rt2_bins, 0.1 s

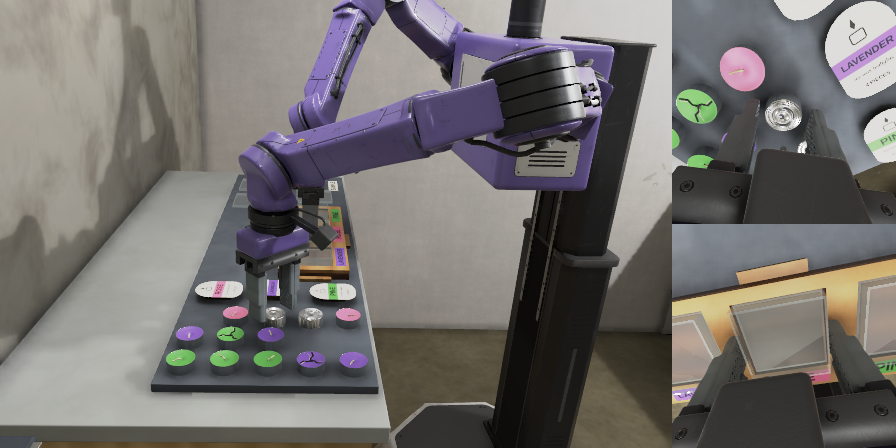R 435 29 46, 0 0 -100, -5 -100 0, 78. L 502 334 40, 0 0 -100, -77 -64 0, 46. Base. Camera 493 1081 454, -10 -93 -36, -100 9 4

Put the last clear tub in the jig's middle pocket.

0 128 128 128 128 128 128 52 128 127 127 128 128 128 130 128 128 128
